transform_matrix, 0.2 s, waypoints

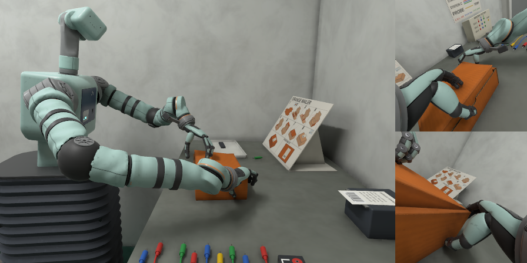R 619 -311 38, 29 49 -82, 81 32 49, 53, tips 15 7 104, 18 72 105, 4 72 105. L 495 -180 103, -11 -34 -93, -89 45 -6, 56, tips 13 -7 104, 18 -76 105, 4 -76 105. Base. Camera 401 -1038 368, 11 97 -20, 99 -11 0
right matrix: -0.507 0.810 0.295 0.619 0.806 0.324 0.495 -0.311 0.305 0.489 -0.817 0.038; gripper: 0.053; thumb: 0.015 0.007 0.104; index: 0.018 0.072 0.105; middle: 0.004 0.072 0.105
left matrix: -0.439 -0.892 -0.107 0.495 -0.827 0.448 -0.340 -0.180 0.351 -0.060 -0.934 0.103; gripper: 0.056; thumb: 0.013 -0.007 0.104; index: 0.018 -0.076 0.105; middle: 0.004 -0.076 0.105
base: 0.000 0.000 0.000

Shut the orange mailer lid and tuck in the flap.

right matrix: -0.503 0.812 0.296 0.619 0.806 0.317 0.500 -0.311 0.312 0.490 -0.814 0.038; thumb: 0.016 0.007 0.105; middle: 0.004 0.071 0.105
left matrix: -0.422 -0.894 -0.150 0.490 -0.829 0.448 -0.334 -0.178 0.366 -0.016 -0.930 0.083; gripper: 0.070; thumb: 0.012 0.001 0.104; index: 0.018 -0.079 0.105; middle: 0.004 -0.084 0.105
